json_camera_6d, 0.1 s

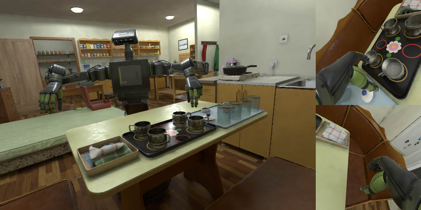R -493 21 806, 8 99 9, 12 8 -99, 60, tips 15 10 125, 21 84 125, 4 85 126, -12 84 122, -28 87 109. L 179 -14 885, 7 97 25, -8 -24 97, 89, tips 15 4 125, 24 -99 126, 6 -99 126, -10 -40 66, -22 -39 60. Base. Camera 328, -7 -97 -23
{"right": {"position": [-0.493, 0.021, 0.806], "rotation": [0.989, -0.089, 0.114, 0.122, 0.085, -0.989], "gripper": 0.060, "thumb": [0.015, 0.010, 0.125], "index": [0.021, 0.084, 0.125], "middle": [0.004, 0.085, 0.126], "ring": [-0.012, 0.084, 0.122], "little": [-0.028, 0.087, 0.109]}, "left": {"position": [0.179, -0.014, 0.885], "rotation": [-0.994, 0.090, -0.055, -0.075, -0.240, 0.968], "gripper": 0.089, "thumb": [0.015, 0.004, 0.125], "index": [0.024, -0.099, 0.126], "middle": [0.006, -0.099, 0.126], "ring": [-0.010, -0.040, 0.066], "little": [-0.022, -0.039, 0.060]}, "base": [0.000, 0.000, 0.000]}

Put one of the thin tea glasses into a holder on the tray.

{"right": {"position": [-0.494, 0.022, 0.806], "rotation": [0.990, -0.088, 0.114, 0.122, 0.083, -0.989], "gripper": 0.060, "thumb": [0.015, 0.009, 0.125], "index": [0.021, 0.084, 0.125], "middle": [0.004, 0.085, 0.126], "ring": [-0.012, 0.084, 0.122], "little": [-0.028, 0.087, 0.109]}, "left": {"position": [0.214, -0.026, 0.878], "rotation": [-0.991, 0.097, -0.089, -0.110, -0.237, 0.965], "gripper": 0.088, "thumb": [0.015, 0.004, 0.125], "index": [0.024, -0.099, 0.126], "middle": [0.006, -0.099, 0.125], "ring": [-0.010, -0.040, 0.066], "little": [-0.021, -0.039, 0.060]}, "base": [0.000, 0.000, 0.000]}
